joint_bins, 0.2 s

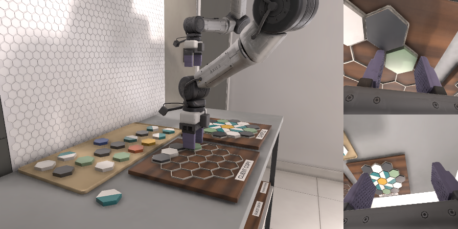R joints 14 57 -64 137 35 -88 71, 230 -230 266, 0 0 -100, 0 -100 0, 94. L joints -43 9 -18 102 -8 -60 23, 52 174 38, 0 0 -100, 0 -100 0, 52. Torso joints 678. Base. Camera -243 872 309, 46 -86 -23, -88 -47 0

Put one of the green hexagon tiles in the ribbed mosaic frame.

128 128 128 128 128 128 128 255 128 128 128 128 128 128 128 154 128 128 128 128
